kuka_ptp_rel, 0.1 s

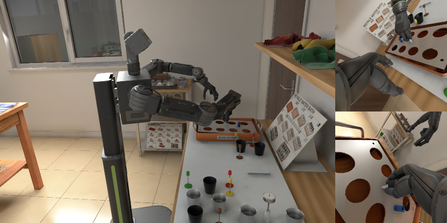R joints 70 7 -70 58 87 -66 -49, 582 70 97, 7 -3 -100, -1 100 -3, 9, tips 13 30 104, 21 49 104, 6 54 105, -8 36 47, -18 35 43. L joints 102 67 -109 99 103 -46 -15, 546 289 177, 0 0 -100, -75 66 0, 66, tips 13 0 104, 20 -79 106, 5 -79 105, -8 -33 56, -18 -33 50. Torso joints 751. Base. Camera 61 -1298 709, 11 93 -35, 99 -14 -6

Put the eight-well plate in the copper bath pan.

R: PTP_REL {A1 -0.13, A2 0.02, A3 0.03, A4 -0.16, A5 0.00, A6 0.07, A7 -0.25}
R: GRIP(0.0)
